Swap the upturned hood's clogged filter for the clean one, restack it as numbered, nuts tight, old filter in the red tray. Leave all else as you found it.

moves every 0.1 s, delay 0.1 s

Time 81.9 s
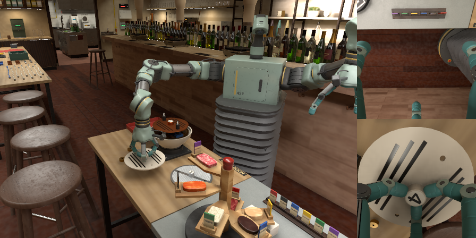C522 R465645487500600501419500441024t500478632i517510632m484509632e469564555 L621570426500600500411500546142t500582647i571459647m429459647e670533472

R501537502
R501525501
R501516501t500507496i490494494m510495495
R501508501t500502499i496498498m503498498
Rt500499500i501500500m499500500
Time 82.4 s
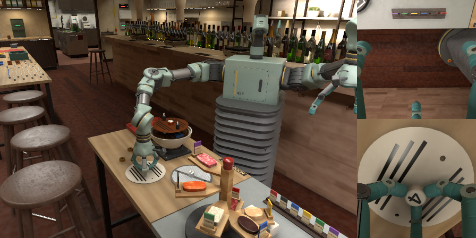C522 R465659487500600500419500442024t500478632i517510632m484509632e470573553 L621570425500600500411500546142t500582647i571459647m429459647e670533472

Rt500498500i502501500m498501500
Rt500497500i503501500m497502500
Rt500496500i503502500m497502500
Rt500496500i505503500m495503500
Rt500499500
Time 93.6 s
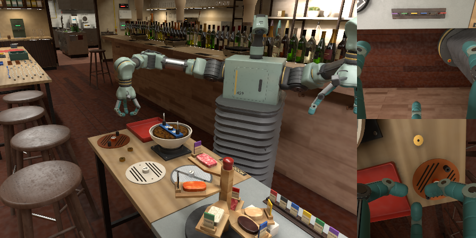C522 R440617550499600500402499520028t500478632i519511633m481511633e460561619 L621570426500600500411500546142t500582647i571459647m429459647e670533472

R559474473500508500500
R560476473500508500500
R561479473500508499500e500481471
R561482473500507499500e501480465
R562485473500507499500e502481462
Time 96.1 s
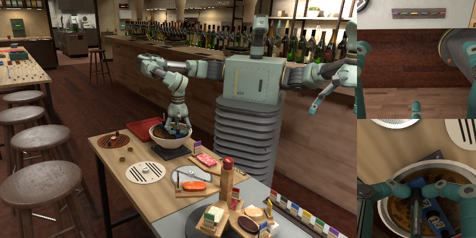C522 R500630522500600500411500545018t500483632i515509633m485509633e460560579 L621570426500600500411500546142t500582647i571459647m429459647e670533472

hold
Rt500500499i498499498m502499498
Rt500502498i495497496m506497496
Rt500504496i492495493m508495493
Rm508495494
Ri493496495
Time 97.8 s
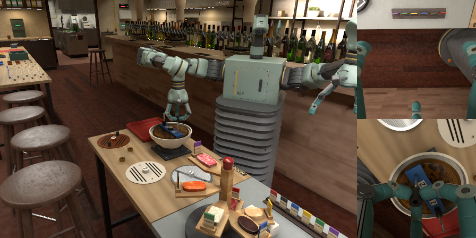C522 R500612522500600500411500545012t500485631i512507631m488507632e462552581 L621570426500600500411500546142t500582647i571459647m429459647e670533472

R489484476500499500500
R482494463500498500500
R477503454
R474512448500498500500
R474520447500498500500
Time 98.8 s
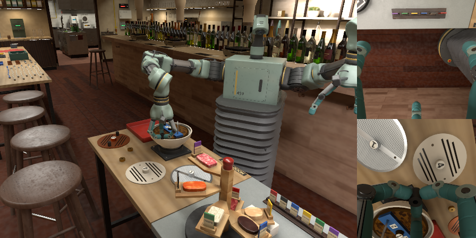C522 R483622487500600501408500540012t500485631i512507631m488507632e470554558 L621570425500600500411500546142t500582647i571459647m429459647e670533472

R491560484499498500500
R496562493
R499559498
R500552501499500501500
R500542502
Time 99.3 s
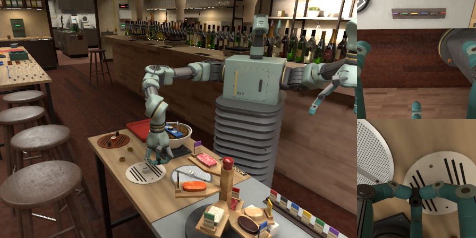C522 R480647481500600501408500538012t500485631i512507631m488507632e473569549 L621570425500600500411500546142t500582647i571459647m429459647e670533472

R501530502
R501520502t500503498i495498497m505496496
R500511501t500501499i498499499m502499499
Rt500499500i501500500m499500500
Rt500498500i502501500m498501500
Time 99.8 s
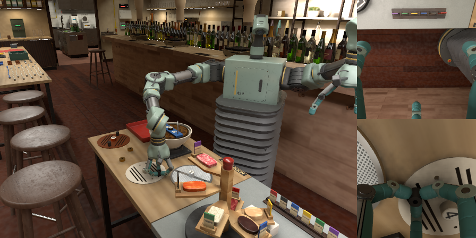C522 R480659481500600500408500538013t500484631i512507632m488507632e473578548 L621570425500600500411500546142t500582647i571459647m429459647e670533472

Rt500497500i503502500m497502500
Rt500496500i504502500m496502500
Rt500495500i505503500m495504500
Rt500497501i504503501
Rt500498501
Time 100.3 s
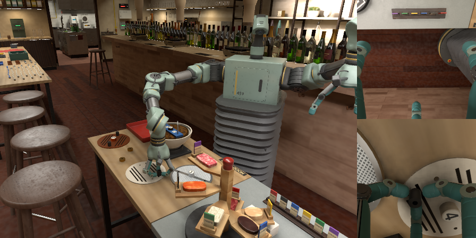C522 R480659481500600500408500538024t500479631i517509632m483510632e474578548 L621570425500600500411500546142t500582647i571459647m429459647e670533472

Rm498501501
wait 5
R500499502
hold
hold
R500488502
R500476501
R500459501
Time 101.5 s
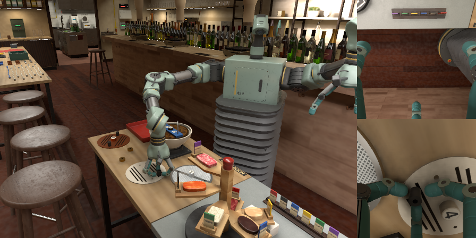C522 R480657481500600500408500538029t500477632i519511632m481511633e473578549 L621570425500600500411500546142t500582647i571459647m429459647e670533472

R500449501
R501441502
R501437505
R501436513
R501437521500501500500
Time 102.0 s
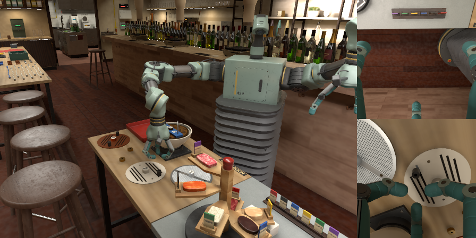C522 R480635482499600500408500538029t500477632i519511632m481511633e472565551 L621570425500600500411500546142t500582647i571459647m429459647e670533472

R502443533
R502449542500502499500
R502457551501502499500
R502464556501502500500
R503471560501502500500
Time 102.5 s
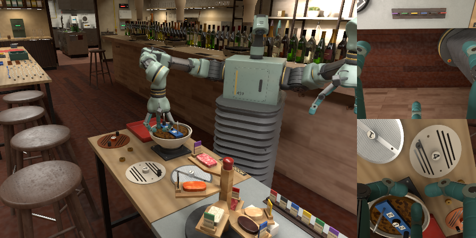C522 R481613497500600500408500540029t500477632i519511632m481511633e467551565 L621570426500600500411500546142t500582647i571459647m429459647e670533472

R503476562
R504481564500502499500
R504485565
R504491566501502500500
R503495565501502500500
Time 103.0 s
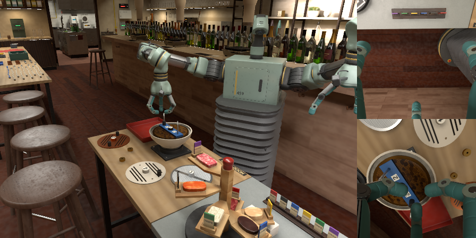C522 R482604524500600499409500542029t500477632i519511632m481511633e461547589 L621570426500600500411500546142t500582647i571459647m429459647e670533472

R503501560
R503507552
R502515539501501500500
R501522526
R501531514501501500500
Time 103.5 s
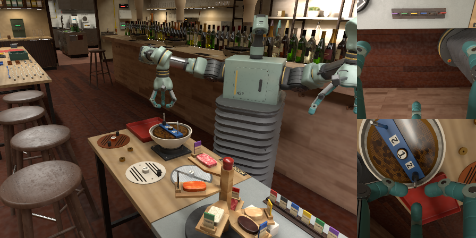C522 R483607546500600500410500544029t500477632i519511632m481511633e460554612 L621570426500600500411500546142t500582647i571459647m429459647e670533472

R501539506
R501543502
R501543501
R501536501
R501528501
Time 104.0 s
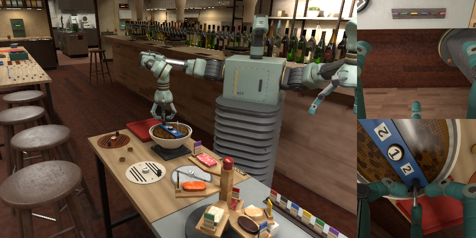C522 R483624549500600501411499545029t500477632i519511632m481511633e459561614 L621570426500600500411500546142t500582647i571459647m429459647e670533472

R501516501
hold
hold
Rt500505500i497498500m504498500
Ri496498500m504497500
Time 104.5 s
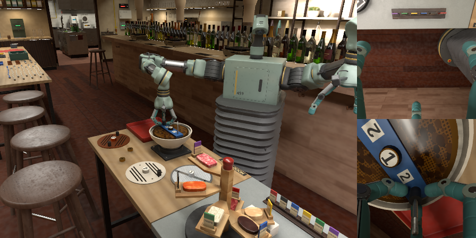C522 R483630549500600500411500545028t500478632i519511632m481511633e458564614 L621570426500600500411500546142t500582647i571459647m429459647e670533472

Rt500505500i496498500m505497500
Rt500504500i496498500m505497500
Rt500503500i496497500m505497500
Rt500503500
Rt500500499i498499498m502499498
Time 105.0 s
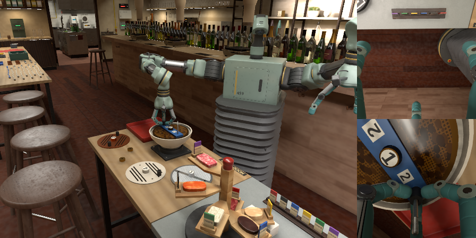C522 R483630549500600500411500545015t500484633i514508633m487507633e458564614 L621570426500600500411500546142t500582647i571459647m429459647e670533472

Rt500502497i496498496m504498496
Rt500504496i494497494m506496494
Rt500504497i495497496m505497496
Rt500505498i494496497m506497497
Rt500503499i496497499m504498498
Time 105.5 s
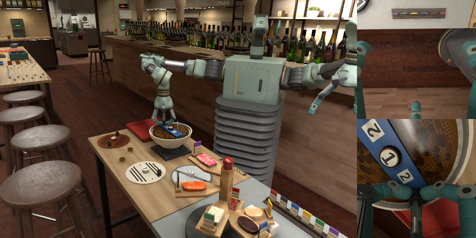C522 R483630549500600500411500545013t500484631i512507631m488507631e458564614 L621570426500600500411500546142t500582647i571459647m429459647e670533472

hold
Rm504497498
R500498501i496497497
R500490501
R500480501
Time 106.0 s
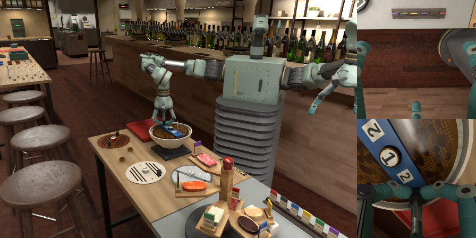C522 R483630549500600500411500545013t500484632i512507632m489507632e458564614 L621570426500600500411500546142t500582647i571459647m429459647e670533472

R501470500
R501465500e501485500
R501463500e502483498
R501463500
R500464498
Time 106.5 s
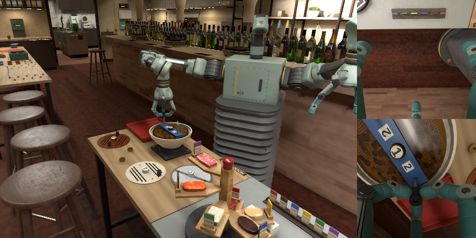C522 R483617549500600500411500545013t500484632i512507632m489507632e459560615 L621570426500600500411500546142t500582647i571459647m429459647e670533472

R497466493
R491472482
R484479470500499500500
R477489457
R472498448m503496497
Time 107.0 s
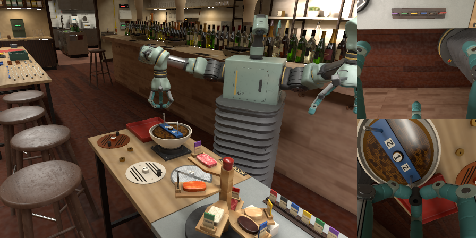C522 R479605542500600500410500545013t500484632i512507632m489507632e460553610 L621570426500600500411500546142t500582647i571459647m429459647e670533472

R471509443500499500500
R470517443
R472528447499499501500t500505497i494497496m505496496
R474536452499499501500i494496496m506496496
R477546458
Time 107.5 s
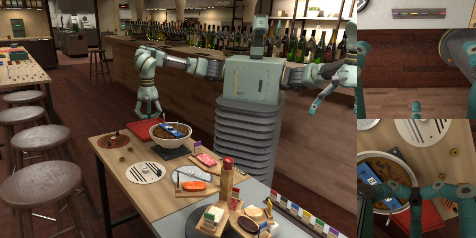C522 R467611518500600501410500543013t500484632i512507632m488506632e460551590 L621570425500600500411500546142t500582647i571459647m429459647e670533472

R480552464499499501500
R484559472499499501500
R489563479
R493565487499499500500
R496563493499499500500
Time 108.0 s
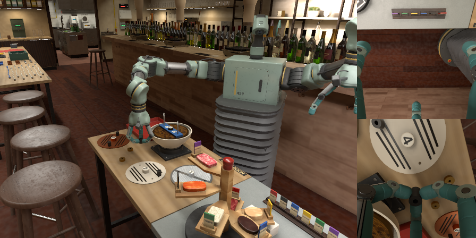C522 R459635504500600501409500542012t500484632i512507631m488506632e462562574 L621570425500600500411500546142t500582647i571459647m429459647e670533472

R498555497
R500546500
R500533501t500504498i497497498m503497498
R501522501t500503498i497498498m502498498
R500511501t500501499i499499499m501499499
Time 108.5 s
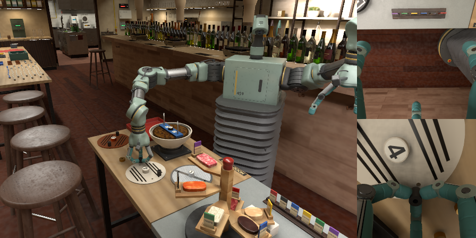C522 R458657502500600500409500541013t500484632i512507632m488506632e462575570 L621570426500600500411500546142t500582647i571459647m429459647e670533472

Rt500499500i501500500m499500500
Rt500498500i502501500m498501500
Rt500497500i503502500m497502500
Rt500496500i504502500m496502500
Rt500495500i505503500m494504500
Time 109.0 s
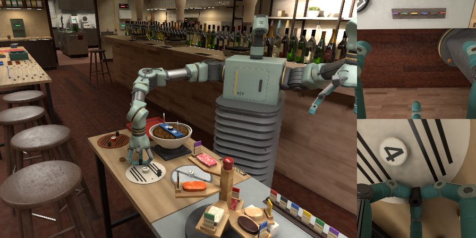C522 R458659502500600500409500541018t500481632i515508632m486507632e463577569 L621570426500600500411500546142t500582647i571459647m429459647e670533472

Rt500497501i504503501
Ri503502501
Rm499501501
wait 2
R501488501t500492500i507504500m493504500
R501476501t500488504i514508508m486508508
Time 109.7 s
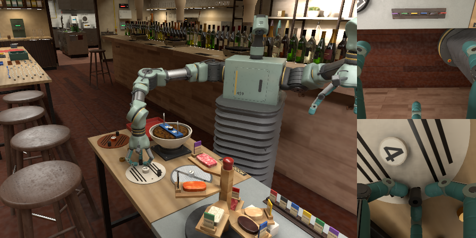C522 R458659502500600500409500541028t500478633i519511632m481511633e463577569 L621570426500600500411500546142t500582647i571459647m429459647e670533472

R501460500t500485508i514508509m486509509
R501450501t500490508i510506508
R501441501
R501436501500499500500m498501501
R502434502500496500500t500499500
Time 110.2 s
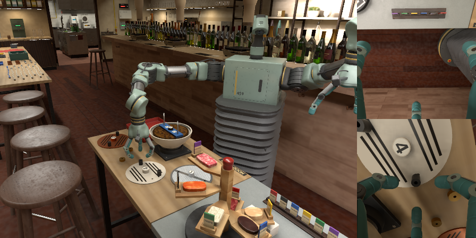C522 R458643502500600500409500541062t500462641i534520642m466520642e462568571 L621570426500600500411500546142t500582647i571459647m429459647e670533472

R505435504500491500500
R510439510501485500500e505462507
R517443518501479500500e503466513
R526450527501474500500t500499501e501471522
R534458534500471500500e499477529
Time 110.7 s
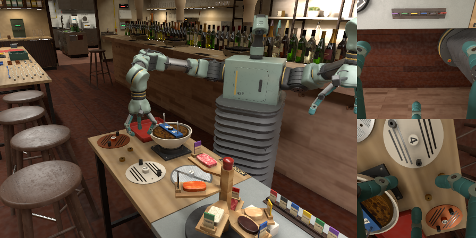C522 R461617505500600500404500527063t500461641i534520642m465520642e463553576 L621570425500600500411500546142t500582647i571459647m429459647e670533472

R539468540500469500500
R542476543500468500500
R544486545501468499500
R543493544501468499500
R539502539501471499500
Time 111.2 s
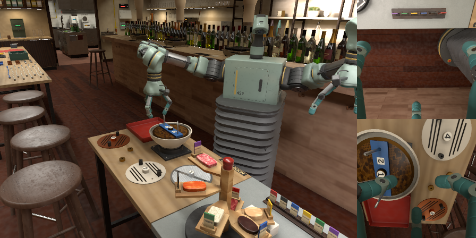C522 R477603521499600499402499482064t500460642i534520642m465520642e462545590 L621570426500600500411500546142t500582647i571459647m429459647e670533472

R532508532500474500500
R522518522500480500500
R513526514500485500500
R506537507501491499500
R502543503
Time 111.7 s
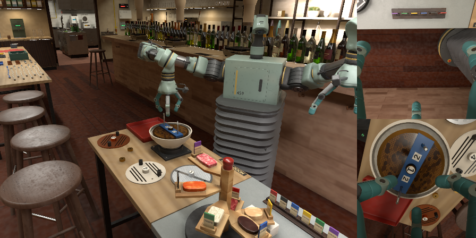C522 R489608534499600500414499448064t500460642i534520642m465520642e460548598 L621570426500600500411500546142t500582647i571459647m429459647e670533472

R500545501
R500543501
R500536501
R501527502
R501515501
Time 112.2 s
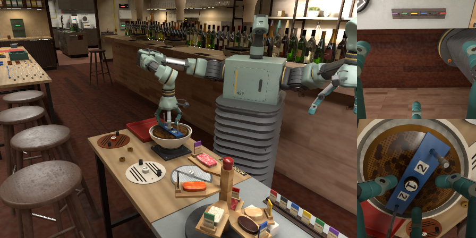C522 R489627534500600501417500445064t500460642i534520642m465520642e458557596 L621570426500600500411500546142t500582647i571459647m429459647e670533472

hold
hold
hold
R500501501t500502498i497498495m504498495
R500503501t500508494i490494491m510494491
R500504501t500511494i499499500m501499500
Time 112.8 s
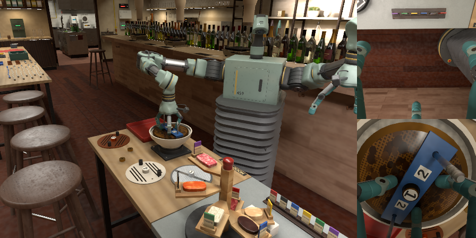C522 R490631534500600500417500445062t500460642i534520641m466520641e458559596 L621570426500600500411500546142t500582647i571459647m429459647e670533472

R500504501t500504498i497498501m503498501
Rt500506499i495496501m505496501
Rt500507498i491494497m510494497
hold
Rt500509497i494495496m506495496
